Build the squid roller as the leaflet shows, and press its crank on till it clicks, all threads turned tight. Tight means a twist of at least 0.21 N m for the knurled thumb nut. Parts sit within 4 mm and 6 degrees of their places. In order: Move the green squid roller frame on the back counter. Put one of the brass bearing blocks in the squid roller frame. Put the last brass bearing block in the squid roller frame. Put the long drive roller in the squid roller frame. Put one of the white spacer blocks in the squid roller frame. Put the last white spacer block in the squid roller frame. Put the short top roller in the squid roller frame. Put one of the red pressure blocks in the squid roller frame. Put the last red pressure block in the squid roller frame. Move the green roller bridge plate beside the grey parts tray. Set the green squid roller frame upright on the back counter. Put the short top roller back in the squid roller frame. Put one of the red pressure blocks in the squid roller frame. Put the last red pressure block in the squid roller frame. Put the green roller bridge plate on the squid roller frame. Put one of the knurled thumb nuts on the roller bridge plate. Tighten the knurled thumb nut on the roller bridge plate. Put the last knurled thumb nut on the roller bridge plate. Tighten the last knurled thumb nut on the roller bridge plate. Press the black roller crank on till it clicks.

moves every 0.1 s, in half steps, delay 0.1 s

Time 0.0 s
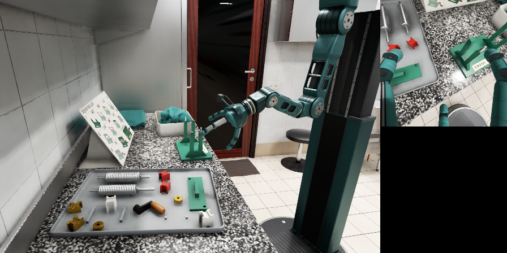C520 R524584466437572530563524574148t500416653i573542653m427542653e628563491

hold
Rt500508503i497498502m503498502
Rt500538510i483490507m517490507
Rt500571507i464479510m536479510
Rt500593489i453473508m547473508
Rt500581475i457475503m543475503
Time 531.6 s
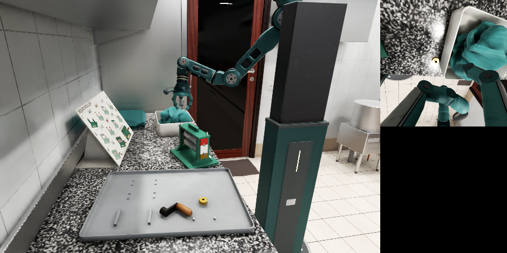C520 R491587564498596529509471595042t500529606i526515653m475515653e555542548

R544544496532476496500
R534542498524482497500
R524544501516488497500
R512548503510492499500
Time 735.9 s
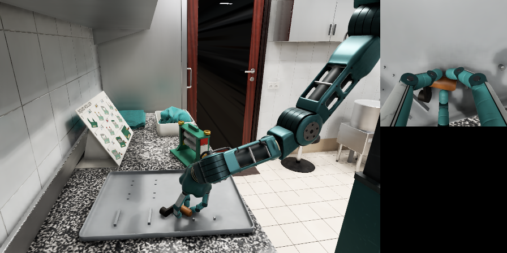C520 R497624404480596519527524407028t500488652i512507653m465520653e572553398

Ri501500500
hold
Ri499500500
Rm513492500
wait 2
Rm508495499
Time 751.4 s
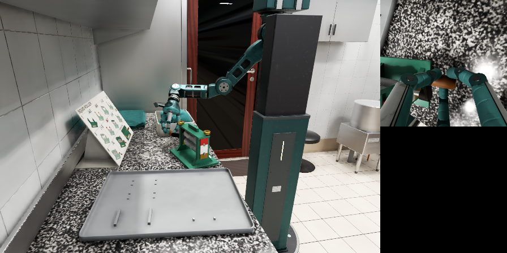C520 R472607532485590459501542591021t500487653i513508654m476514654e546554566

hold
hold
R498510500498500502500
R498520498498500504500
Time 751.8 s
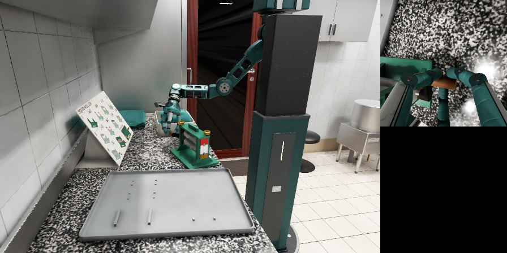C520 R472607532484590459500542591021t500487653i513508654m476514654e547554566

R500524500498500506500
R502526500498498506500t500502499i498499498m502499499
R506528502498498504500t500503499i497498497m503498499
R508528504498500504500t500505498i496497495m504498498
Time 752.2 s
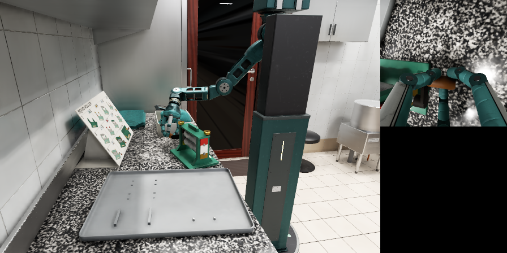C520 R472611532481588457498543590022t500486653i513508653m476514653e547554566

R512526503496500504500t500506497i496498495m507496497
R516524505496500504500t500507496i497498497m509495496
R518522507498498504500i499499500m511494496
R520518507498498504500
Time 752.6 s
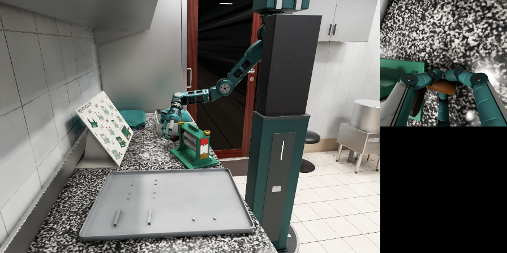C520 R473616533478587456498545589017t500489652i510506649m476514652e548555567

R524516507496498504500t500498502i503502504m502499501
R528514507496498504500t500495503
R530512508498498504500t500492504i502501502m500500502
R527508511498500506500t500495502
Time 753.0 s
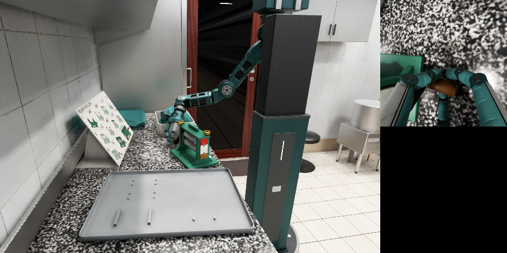C520 R477621534475585454496547588020t500486654i512507653m477514654e552558568

R523504511496500506500t500499500m504498498
R523504511496500504500t500505497m506496495
R523504511498500504500
R521502511498500504500t500507497m503498498
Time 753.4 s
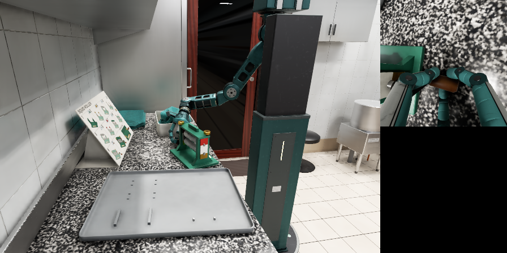C520 R482622537472583452494548587023t500484654i513507653m476514653e558562568

R514500507t500509496m504497499
Rt500512495m506497500
Rt500512494m509495499
Rm512493498
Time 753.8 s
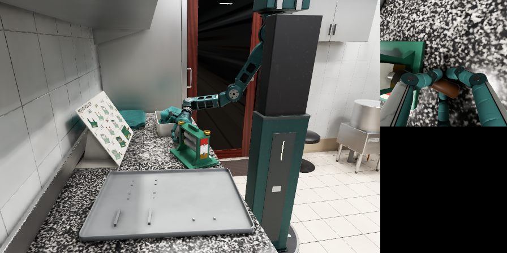C520 R484622538470582452493549587020t500489652i512507653m475515653e561564569

R500500500t500502497i503502500m502499500
Rt500492500m493504499
Rt500484503m489506498
Rt500479505m490506497
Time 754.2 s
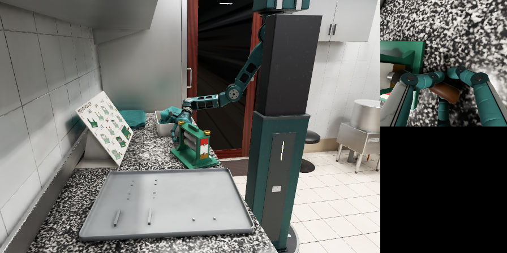C520 R484622538471582452493549587021t500491649i515508653m474515654e562564568

Rt500480506m488507498
Rt500493504m489507500
Rt500506502m491505503
Rt500519498m500500504
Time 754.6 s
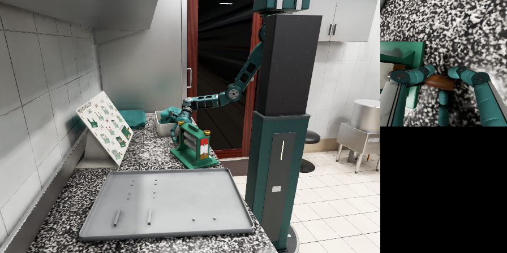C520 R484622538470582451493549587040t500473655i515509653m465520651e561563569

Rt500523495m508495504
Rt500519493m509495503
Rt500501498m509495503
Rt500490500
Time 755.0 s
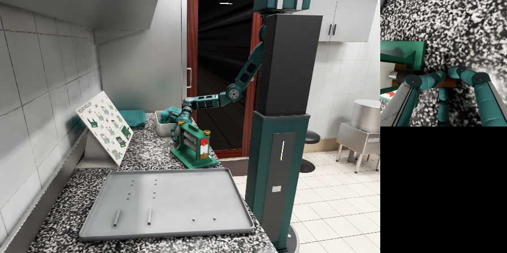C520 R484622538471583452493549587021t500495651i515509653m471517655e562564569

Rt500485500m502499500
Rt500484500m496502498
Rt500484499i503501500m494503499
Rt500488500i504502499m492504500
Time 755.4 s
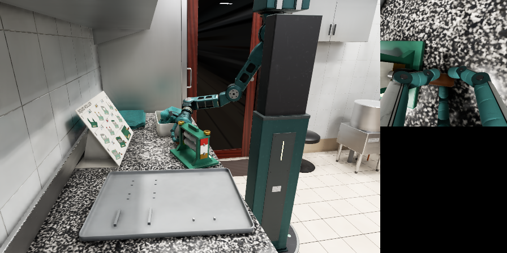C520 R484622538471582451493549587028t500481650i516509653m474515655e561564569

Rt500498500i504502499m492504502
Rt500504502i501501500m493504504
Ri499500501m497502504
Rm499500503
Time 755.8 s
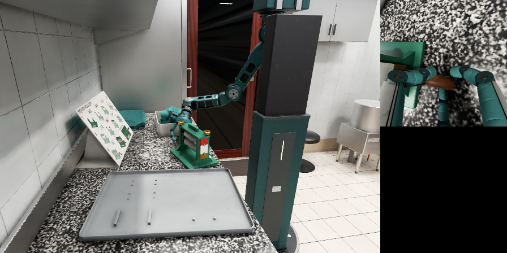C520 R484621538470582451493549587034t500478650i519511652m472516656e561563569

Rm498501503
Rt500501500
Rt500502500m495503501
Rm493504499
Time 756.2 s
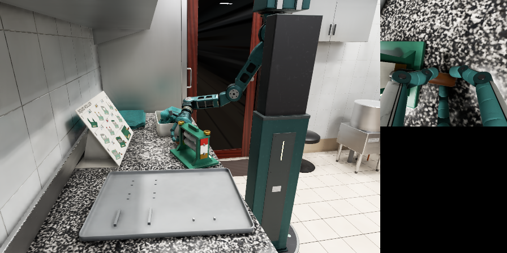C520 R484621538471582452493549587030t500481651i518510653m474515658e561563569

Rm491505498
Rt500501501m490506498
Rt500502501m490506499
Rt500502500
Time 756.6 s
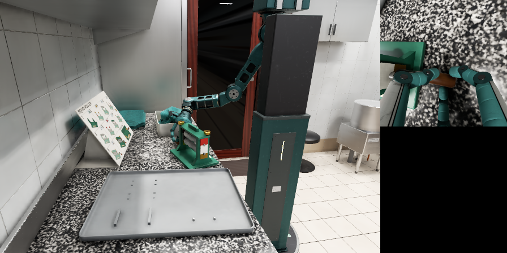C520 R484622538471582451493549587031t500483651i518510653m471517654e561563569

Rm493504503
Rt500501500m500500504
Rt500502501m506496503
Rt500502500m509495502
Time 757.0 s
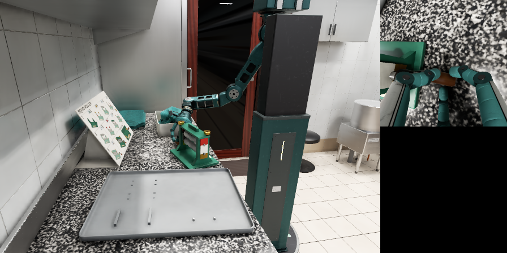C520 R484621538471582452493549587029t500485651i518510653m471517656e561563569

Rt500502500m507496502
Rm503499502
Rm497502500
R500500500i498499499m492505498
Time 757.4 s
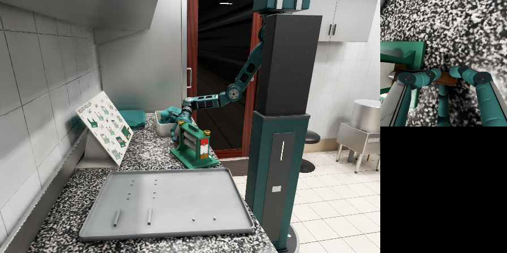C520 R484622538471582451493549587024t500486652i518510653m477513658e562564569

R500494500m490506498
R500486504m491505497
R502478506i500500499m496503499
R500472508i501500500m501500499
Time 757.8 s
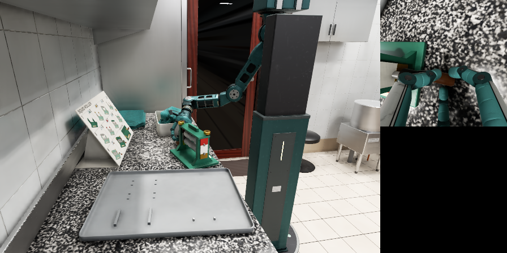C520 R484620538471583452493549587029t500487652i516509652m468518655e562564569

R499466510m502499499
R497462510m502499498
R494462508
R494468506
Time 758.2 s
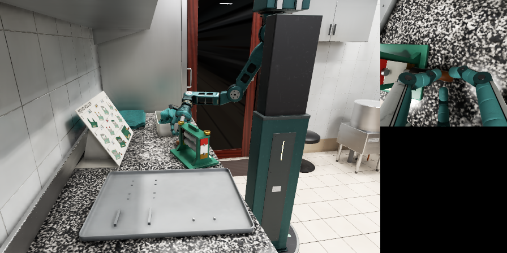C520 R484613540471583452493548587028t500487651i517510652m470517654e563564569

R496482504m500500499
hold
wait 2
Rt500502500i500500501
Rt500510500i499500503m504497502
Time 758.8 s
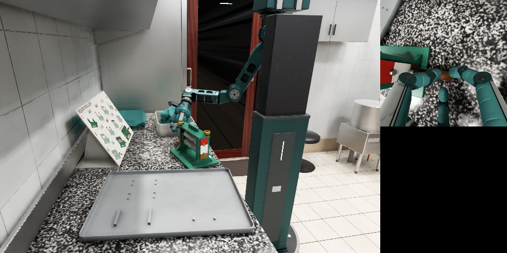C520 R483609541471583452493549587028t500487651i517510652m470517653e563564569

Rt500528495i499500506m507496506
Rt500537489i498499507m511494508
Rt500536485i498499506m512493507
Ri497498503m510494503
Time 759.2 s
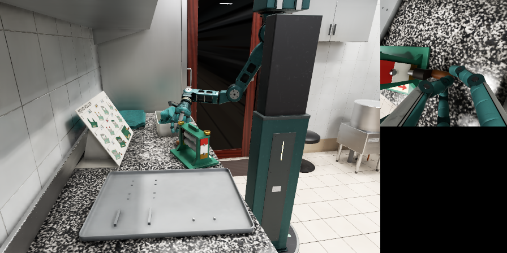C520 R483609541471582452493549587027t500518646i518510659m476514660e563564569

Ri496498500
Rt500503498i495497499
Rt500496503i495497493m505497494
Rt500481512i494497479m505497479
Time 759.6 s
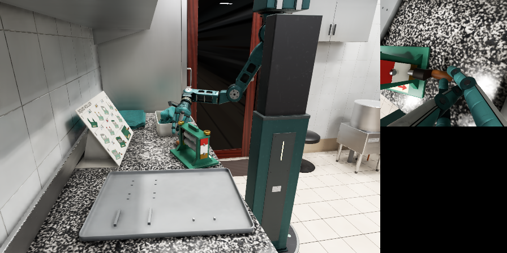C520 R483609541471582452493549587028t500533637i513508661m484509662e563564569

Rt500473514i503502461m503498461
Rt500472513i506504461m494503461
Rt500478510i508505474
Rt500480510i502501485m497502484
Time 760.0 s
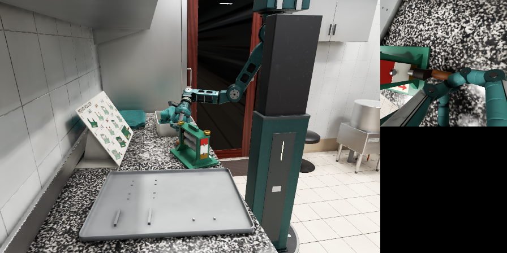C520 R483609541471582452493549587017t500516645i515508625m485509627e563564569

Rt500492503i503502494m497502492
Ri502501496
R498500500502498502500t500498501
R494498502504496508500
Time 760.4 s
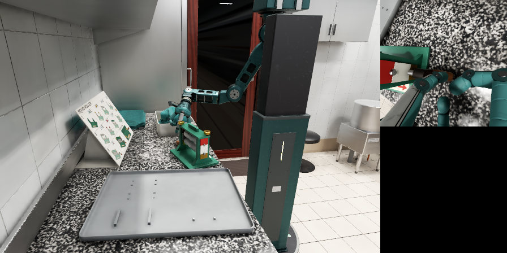C520 R483609541471583452493548587009t500500653i517510614m483510613e563564569

R488498505509492514500m500500499
R484496505511490519500
R480494503513486523500
R476492505515482527500
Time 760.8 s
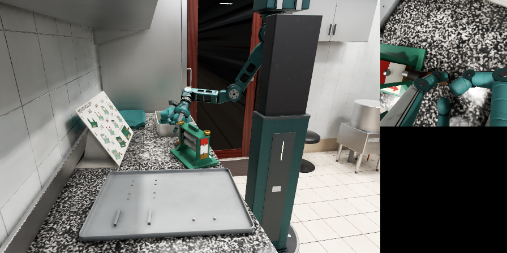C520 R480608542464582455482541589010t500500653i517510613m483510613e562564569

R470488506518480533500
R466486504522474539500
R464482502526470543500
R464476498526466545500
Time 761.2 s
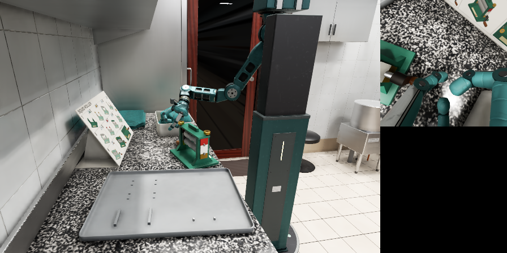C520 R473606543450577460458519589010t500500653i517510613m483510612e559562569

R468474496526464547500
R470472492524462545500
R473470487524462543500
R477470485524460543500
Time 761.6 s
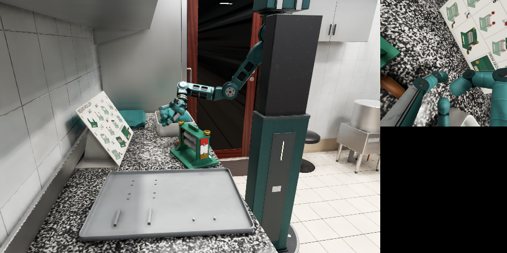C520 R465599542437565458435485574010t500500653i517510613m483510612e556561568

R481470485524458543500
R485470483524456541500
R491472478522454539500
R495472476522454537500
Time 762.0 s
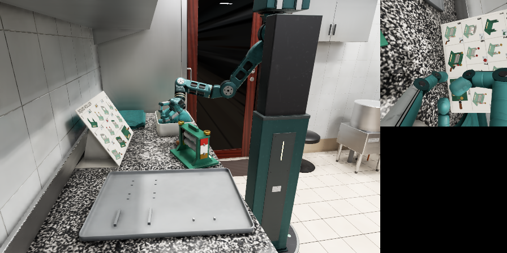C520 R462593538433553448426451545010t500500653i517510613m483510612e553559567

R499474478522452535500
R503476478524452533500
R507478478524450533500
R513480479522448531500
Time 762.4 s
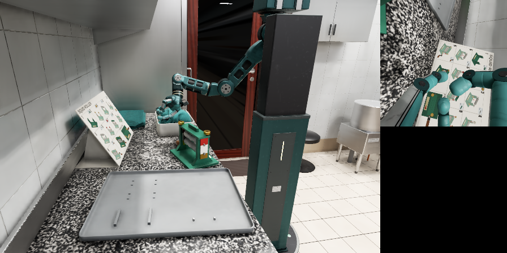C520 R462587532442547434432427508010t500500653i517510613m483510612e549556566

R515482483522448529500
R519484485521446527500
R523488487521444525500
R526492491521446523500
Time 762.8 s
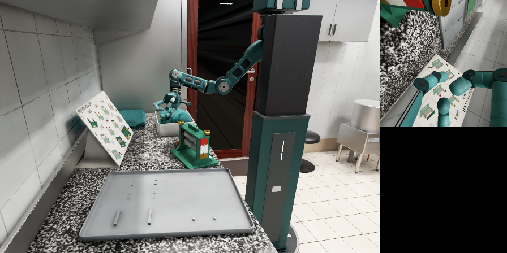C520 R466584528461548421453416472010t500500653i517510613m483510612e545553565

R528498495521444521500
R528506499521444519500
R526520503521444517500
R528538509521444513500
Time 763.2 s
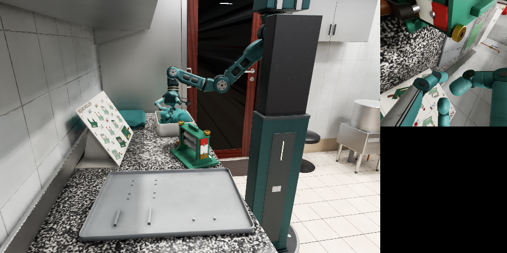C520 R472584527484556419479417448010t500500653i517510613m483510612e542551563

R529554515521444511500
R529570519518446509500
R529578521516450507500
R527574521514458505500
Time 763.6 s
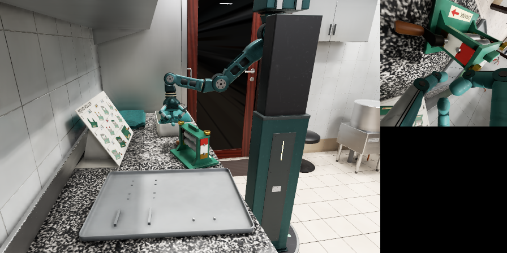C520 R480598531514568428515427434010t500500653i517510613m483510612e540549561

R525564519512466503500
R521550515510474501500
R515534509508484500500
R506516506504492500500
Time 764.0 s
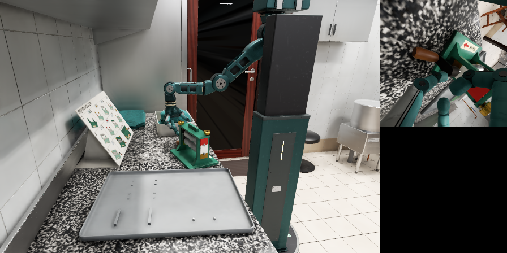C520 R485611535529574439532432434010t500500653i517510613m483510612e539548560

hold
hold
hold
R502498494
R503498488500502502500
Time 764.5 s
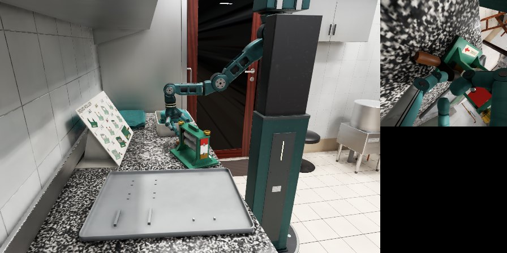C520 R485612536531574440534433434010t500500653i517510613m483510612e539548560

R503498488
R506498492
R506500492
R504502492
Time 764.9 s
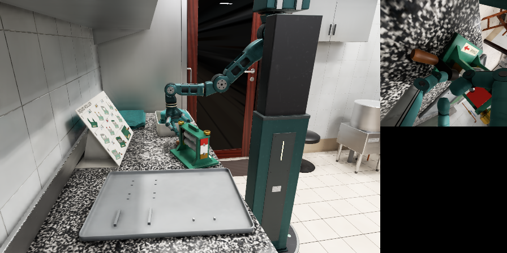C520 R486612533529575440534434433010t500500653i517510613m483510612e541549559

R504500492
R505500490
R507502488
R507502488
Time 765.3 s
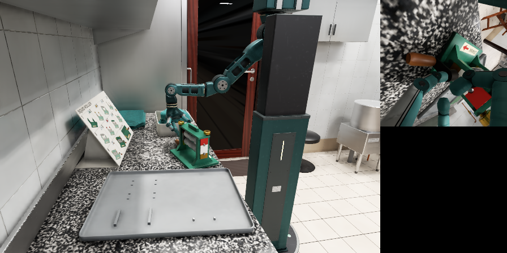C520 R487612532529575440534433433010t500500653i517510613m483510612e542550558

R509502485
R511504481
R513506477t500501499
R515508473t500502499
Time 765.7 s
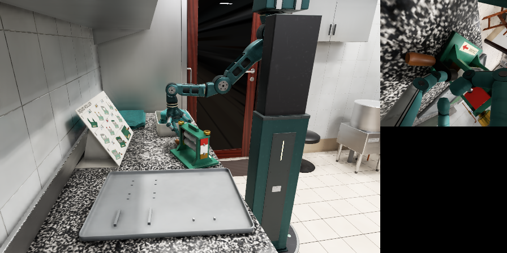C520 R487611532529575440534434433010t500499653i517510613m483510612e542551557

R516510467
R518510465
R518512465t500504499
R518512465
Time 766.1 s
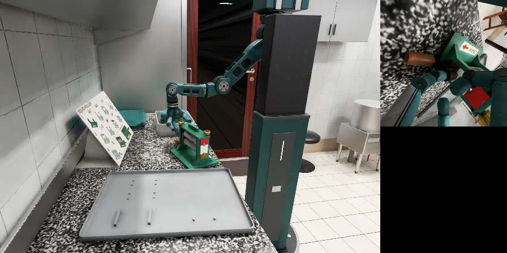C520 R487611531528576441534435432012t500497653i517510613m483510612e543551557

Rt500505499
hold
R518514465496498496500t500506498
R520514463t500508498
R520514461t500508497
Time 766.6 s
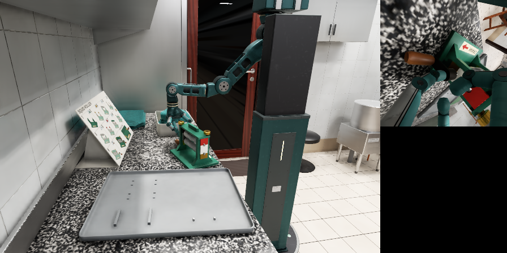C520 R487611531528576441534435432012t500496654i517510613m483510612e543551557

R522514459t500509497
Rt500509496
R524514455t500510496
Rt500511495
hold
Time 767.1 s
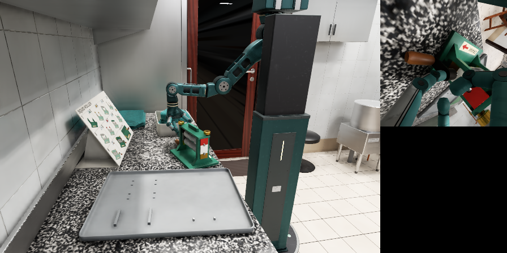C520 R487611531528576441534435432012t500497654i517510613m483510612e543551556

R524516455t500512494
Rt500513494
Rt500513493
Rt500514493
R520514463
R517512471t500514493
R513510477t500514492
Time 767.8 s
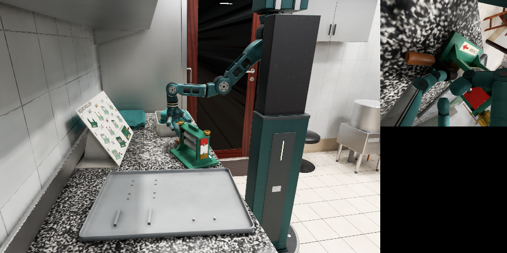C520 R487611531528576441534435432011t500498654i517510613m483510612e543551556

R509508485
R506506492
R502502498
R498500506
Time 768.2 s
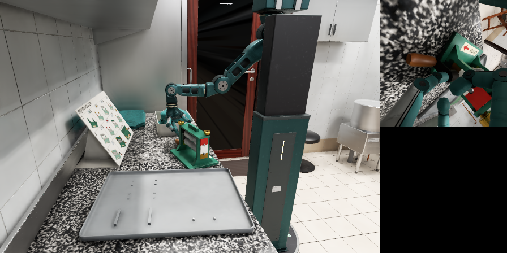C520 R487612532529575441534434433011t500502652i517510613m483510612e542550557

R495496512
R497496512t500507496
Rt500495503
Rt500490506
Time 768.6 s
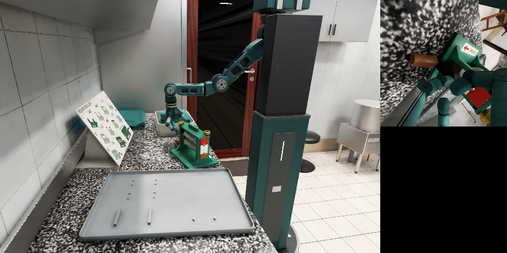C520 R486612534530574440534433434017t500512646i517510613m483510612e540549559

Rt500489506
hold
R502490498
R504480498
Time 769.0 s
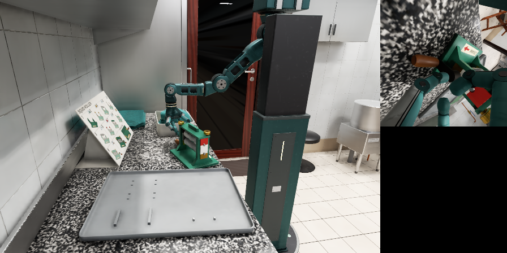C520 R486612534530574440534433434010t500501652i517510613m483510612e540549559

R506478496
R506478492
R507482486
R509488482
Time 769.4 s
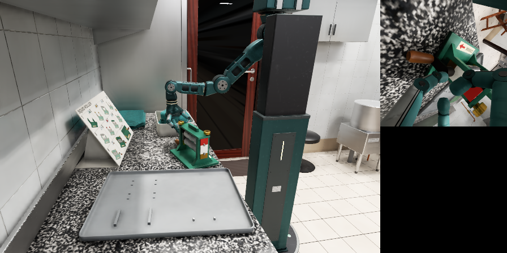C520 R487607533530574440534433434010t500501652i517510613m483510612e542550559

R509496482
R509502484
R505506490
R502506496
